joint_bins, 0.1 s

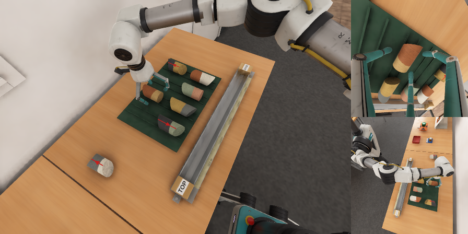R joints 112 32 -125 55 -79 82 -63, 716 -333 32, -4 -27 -96, -14 -95 27, 92, tips 0 -63 199, 38 28 199, -38 28 199. Torso joints 231. Base. Camera 445 49 584, 21 -46 -86, -92 -39 -1

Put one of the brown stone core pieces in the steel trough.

128 128 128 128 128 128 128 135 128 132 128 126 125 128 131 125 128 128 128 128 128
